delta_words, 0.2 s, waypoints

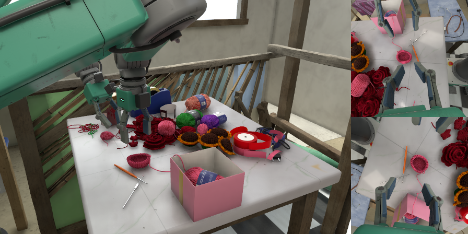R -107 332 661, 0 100 1, 71 0 70, 61. L -188 336 751, 47 70 -53, -75 0 -66, 26. Camera 458, 0 39 92, 100 0 0

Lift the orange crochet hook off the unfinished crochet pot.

R right 0 tipaway 0 L down 1 near 1 tipaway 0
